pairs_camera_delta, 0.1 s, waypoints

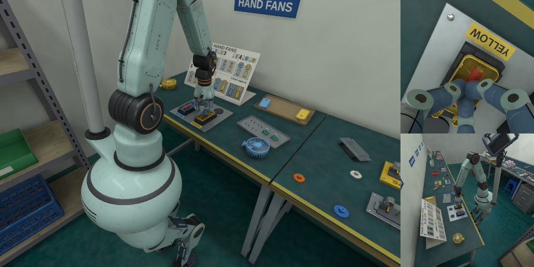R 19 -98 949, 0 77 63, -72 -43 54, 0, tips 0 -8 148, 5 2 145, -8 3 145. Base. Camera 572, 0 -78 -63

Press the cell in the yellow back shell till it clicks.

position x=+0 y=+9 z=+6 rotation rx=-1.1 ry=+0.1 rz=-0.1 grip=+7 thumb thumb_x=+0 thumb_y=-6 thumb_z=-2 index index_x=+8 index_y=+6 index_z=+2 middle middle_x=-3 middle_y=+4 middle_z=+2 | base forward=+0 left=+0 turn_left=+0.0
